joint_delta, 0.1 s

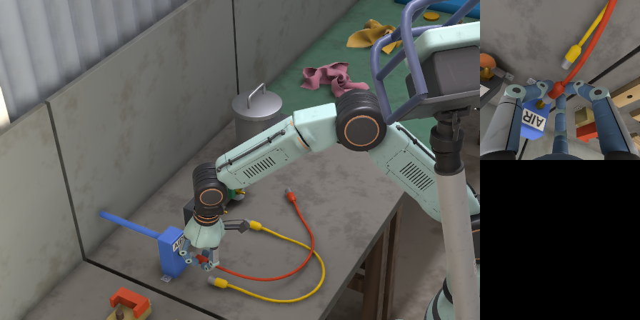R joints -30 26 84 -16 50 -60, 523 265 77, 18 -1 -98, -14 99 -4, 16, tips 0 -20 145, 11 9 144, -11 8 145. Torso joints 86. Base. Camera -289 1318 1347, 44 -67 -60, -86 -51 -5

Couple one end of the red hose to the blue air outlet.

R503510480503508495505t500530482i469480473m531480472 B500500500
